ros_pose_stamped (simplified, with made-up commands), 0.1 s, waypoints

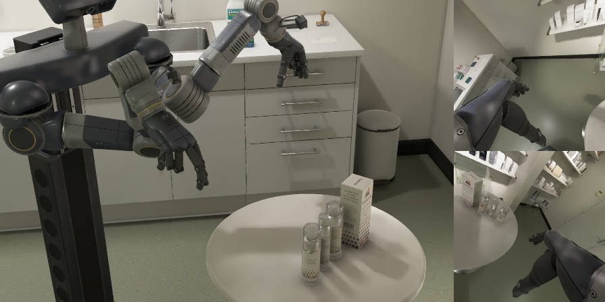R 538 -153 1223, 0 0 -100, 100 0 0, 96, tips 15 -12 123, 23 106 124, 6 106 125, -10 40 66, -21 39 61. L 449 385 1246, 10 -10 -99, 2 -100 10, 96, tips 15 12 123, 21 -106 124, 4 -106 125, -13 -107 122, -28 -104 102. Camera 1377 -987 1879, -58 68 -46, 77 64 -3
right_pose: {position: {x: 0.5381, y: -0.1528, z: 1.2226}, orientation: {x: -0.707, y: -0.707, z: 0.001, w: 0.000}}
right_gripper: {position: 0.0960}
right_thumb: {thumb_x: 0.0151, thumb_y: -0.0123, thumb_z: 0.1230}
right_index: {index_x: 0.0232, index_y: 0.1055, index_z: 0.1243}
right_middle: {middle_x: 0.0061, middle_y: 0.1063, middle_z: 0.1253}
right_ring: {ring_x: -0.0097, ring_y: 0.0402, ring_z: 0.0663}
right_little: {little_x: -0.0211, little_y: 0.0388, little_z: 0.0605}
left_pose: {position: {x: 0.4486, y: 0.3855, z: 1.2458}, orientation: {x: 0.998, y: 0.010, z: 0.050, w: 0.049}}
left_gripper: {position: 0.0960}
left_thumb: {thumb_x: 0.0150, thumb_y: 0.0120, thumb_z: 0.1231}
left_index: {index_x: 0.0211, index_y: -0.1057, index_z: 0.1242}
left_middle: {middle_x: 0.0040, middle_y: -0.1062, middle_z: 0.1253}
left_ring: {ring_x: -0.0126, ring_y: -0.1069, ring_z: 0.1216}
left_little: {little_x: -0.0281, little_y: -0.1044, little_z: 0.1022}

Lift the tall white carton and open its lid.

right_pose: {position: {x: 0.5383, y: -0.1525, z: 1.2229}, orientation: {x: -0.707, y: -0.707, z: 0.001, w: 0.000}}
right_thumb: {thumb_x: 0.0149, thumb_y: -0.0120, thumb_z: 0.1231}
right_index: {index_x: 0.0231, index_y: 0.1056, index_z: 0.1243}
right_middle: {middle_x: 0.0059, middle_y: 0.1063, middle_z: 0.1253}
right_ring: {ring_x: -0.0097, ring_y: 0.0402, ring_z: 0.0657}
right_little: {little_x: -0.0206, little_y: 0.0387, little_z: 0.0595}
left_pose: {position: {x: 0.4494, y: 0.3860, z: 1.2448}, orientation: {x: 0.998, y: 0.010, z: 0.050, w: 0.049}}
